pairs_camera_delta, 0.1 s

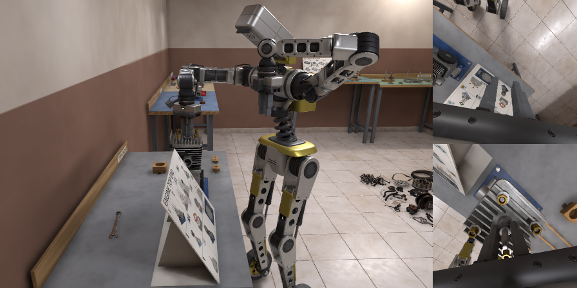R -120 -48 1364, 0 95 31, -84 -17 52, 20. L 166 -112 1129, 0 95 31, 50 27 -82, 24. Base. Camera 1431, 0 -95 -32

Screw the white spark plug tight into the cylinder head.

R: position x=+1 y=+0 z=+1 rotation rx=-0.1 ry=+25.8 rz=+8.6 grip=-6 | L: position x=+0 y=+0 z=+0 | base forward=+0 left=+0 turn_left=+0.0
